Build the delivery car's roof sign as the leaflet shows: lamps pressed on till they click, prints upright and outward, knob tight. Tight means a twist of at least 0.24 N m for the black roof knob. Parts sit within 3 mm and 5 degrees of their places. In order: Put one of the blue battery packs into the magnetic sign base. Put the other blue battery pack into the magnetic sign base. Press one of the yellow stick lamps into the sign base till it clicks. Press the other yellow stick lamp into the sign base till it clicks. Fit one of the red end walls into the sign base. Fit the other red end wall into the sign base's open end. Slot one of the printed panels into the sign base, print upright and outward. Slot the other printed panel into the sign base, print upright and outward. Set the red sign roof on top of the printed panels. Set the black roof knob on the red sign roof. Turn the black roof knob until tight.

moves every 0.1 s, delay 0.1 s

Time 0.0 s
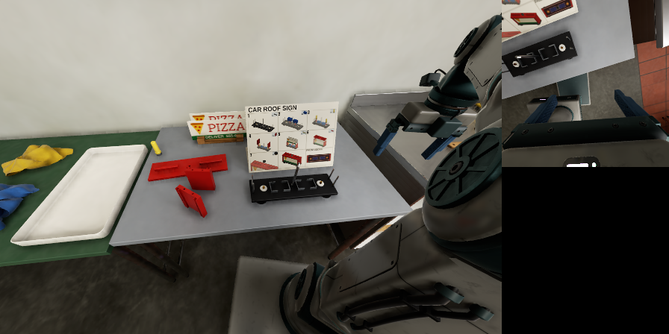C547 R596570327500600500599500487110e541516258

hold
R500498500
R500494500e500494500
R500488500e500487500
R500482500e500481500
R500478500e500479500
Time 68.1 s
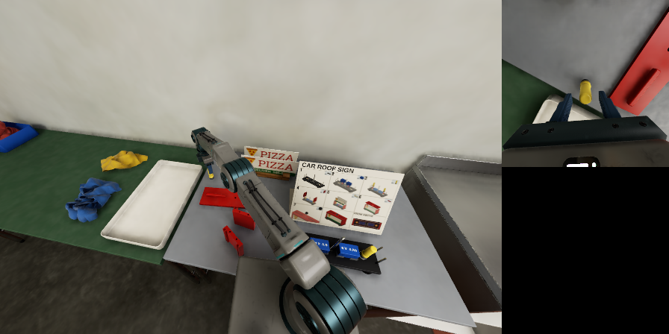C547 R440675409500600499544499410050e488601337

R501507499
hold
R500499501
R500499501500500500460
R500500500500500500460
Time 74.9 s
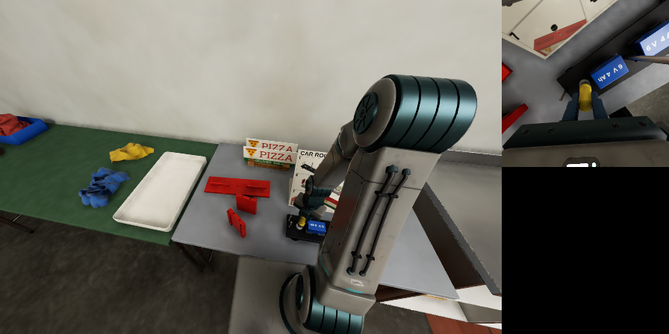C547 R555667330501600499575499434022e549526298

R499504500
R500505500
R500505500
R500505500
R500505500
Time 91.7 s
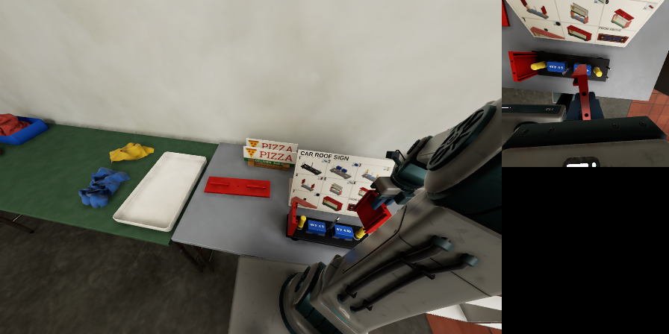C547 R606621317500600499600500497013e547517265

R547534496500510499500
R539538496500509499500e539514524
R527533498500507499500
R517524498500505499500
R507513499
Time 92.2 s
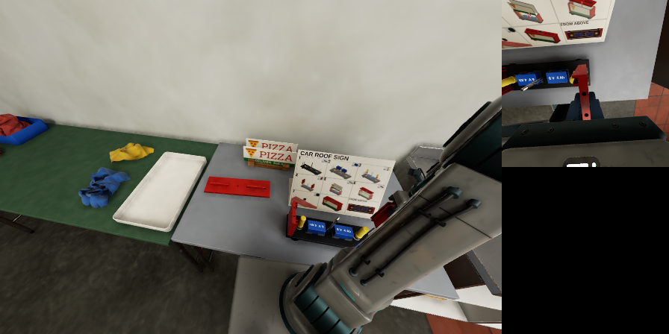C547 R626638315500600499598500481013e566523279

hold
R501500500500500500500
hold
R500500501
R500502501
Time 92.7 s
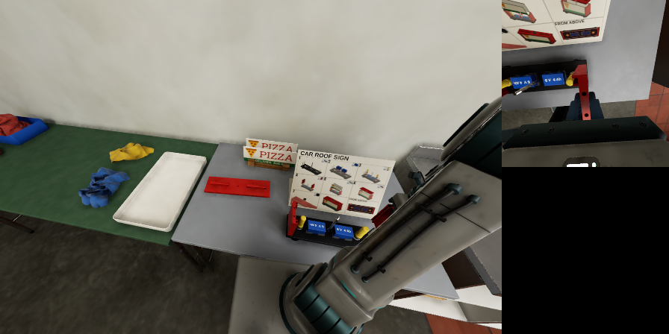C547 R627640315500600499598500480013e569524281

R500504501
R500505500500500501500
R500505500
R500505500
R499504500
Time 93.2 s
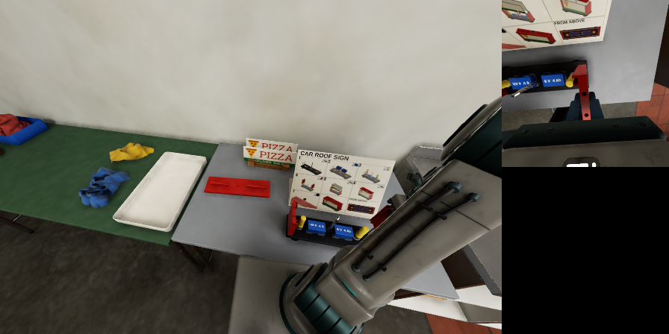C547 R627643315499600499598500480013e571525282

R499504500
R500504500
R500505500
R500505500
hold
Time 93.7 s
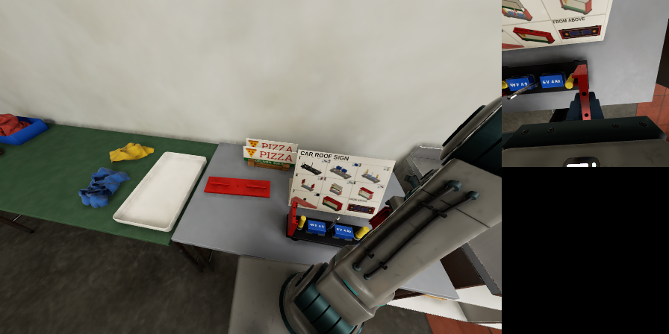C547 R627645315499600499598500480013e572526283

hold
hold
R500508500
R500517500
R500524500
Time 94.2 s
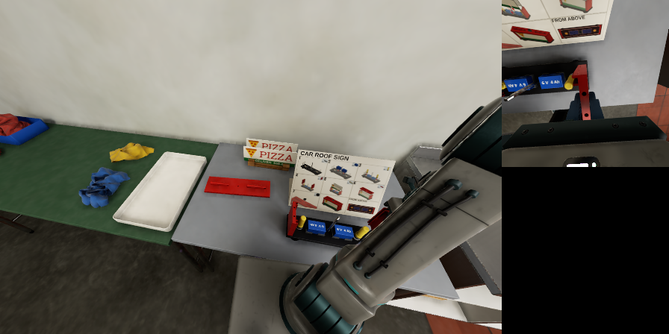C547 R627648315499600499598500480013e573526284

R500526500
R500523500
R500518499
R500512499
R500507500
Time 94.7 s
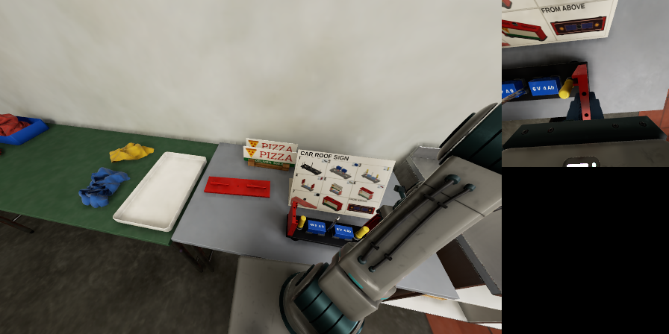C547 R627660315499600499598500480013e580531288

R500503500
hold
hold
R500500500500500500515
hold
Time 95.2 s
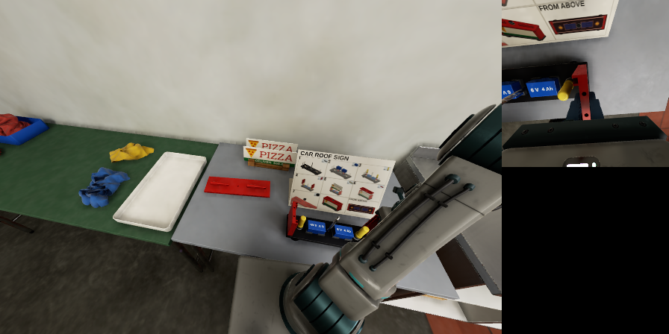C547 R627662315499600499598500480029e581532289

hold
hold
R500498500
R500489500
R500478500
R499462500500496500500
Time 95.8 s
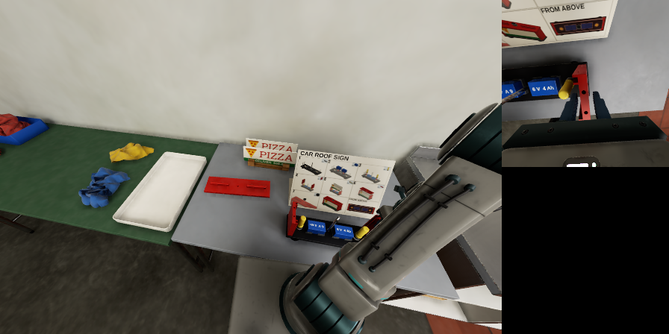C547 R627658315499600499598501480028e580531288

R499449501500491500500
R496441505500487500500
R492440512500484500500
R483446524500481500500
R474456536500480500500
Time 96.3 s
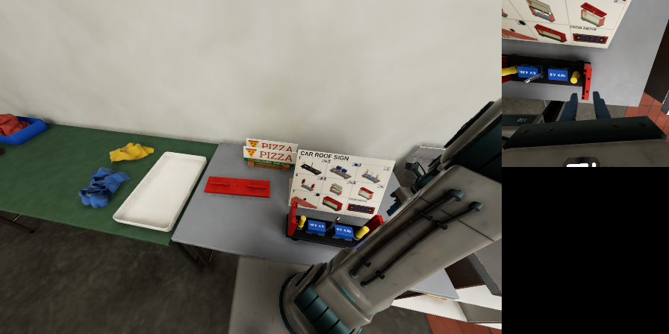C547 R625630319500600500600500501028e566522278

R468471545499481500500
R464484551499483500500
R462494554500484500500
R462499554500485500500
R462500554500485500500
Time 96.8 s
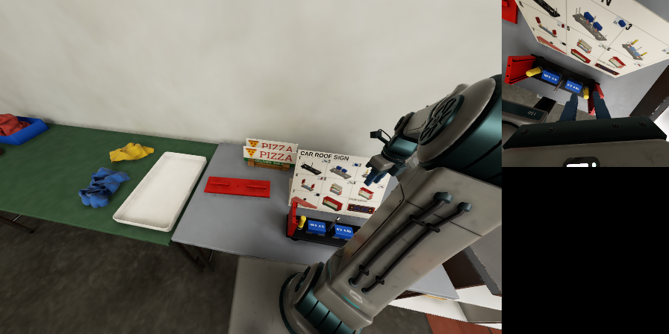C547 R607619344501600499594500534028e559521280

R462501554501485500500
R462500554501486500500
R462500553500486500500
R462500554500485500500
R462500554501485500500
